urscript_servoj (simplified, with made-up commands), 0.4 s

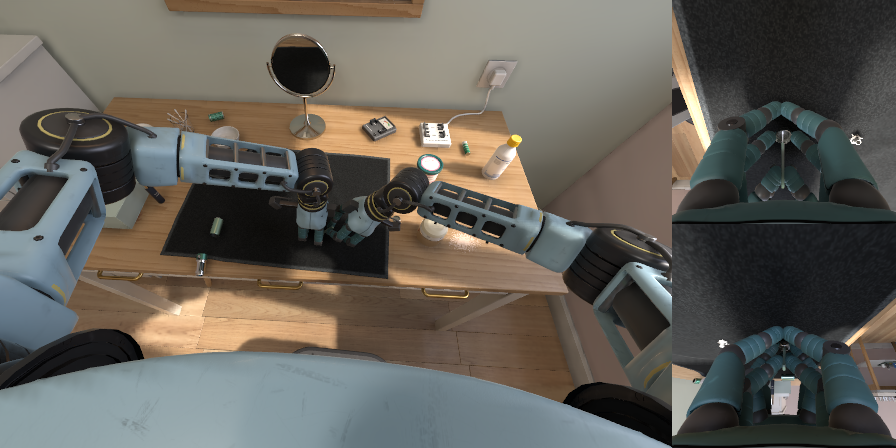R joints 54 30 -83 94 -104 51 57, 431 33 35, 1 57 -82, -100 1 0, 0, tips 19 -7 131, 19 6 130, -19 8 131, -19 -8 131. L joints 80 26 -110 95 -103 70 73, 432 95 20, 0 7 -100, 100 0 0, 0, tips 19 3 132, 19 -9 132, -19 -17 131, -19 16 131. Torso joints 685. Base. Head 6 60. Camera 120 7 618, 49 5 -87, 10 -100 0
right: servoj([0.9459, 0.5265, -1.4432, 1.6385, -1.8072, 0.8839, 0.9911])
right: rq_move(255)
right: set_thumb([0.019, -0.007, 0.131])
right: set_index([0.019, 0.006, 0.130])
right: set_middle([-0.019, 0.008, 0.131])
right: set_ring([-0.019, -0.008, 0.131])
left: servoj([1.3951, 0.4625, -1.9275, 1.6583, -1.8048, 1.2267, 1.2794])
left: rq_move(255)
left: set_thumb([0.019, 0.003, 0.132])
left: set_index([0.019, -0.009, 0.132])
left: set_middle([-0.019, -0.017, 0.131])
left: set_ring([-0.019, 0.016, 0.131])
set_torso([0.685])
set_base([0.000, 0.000, 0.0000])
set_head([0.0980, 1.0505])

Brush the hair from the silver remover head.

right: servoj([0.9649, 0.5503, -1.4292, 1.6746, -1.7934, 0.9084, 1.0031])
right: set_thumb([0.019, -0.005, 0.130])
right: set_index([0.019, 0.003, 0.129])
right: set_middle([-0.019, 0.003, 0.129])
right: set_ring([-0.019, -0.003, 0.129])
left: set_thumb([0.019, -0.004, 0.129])
left: set_index([0.019, 0.002, 0.128])
left: set_middle([-0.019, -0.010, 0.129])
left: set_ring([-0.019, 0.009, 0.129])
set_base([0.000, 0.000, 0.0002])
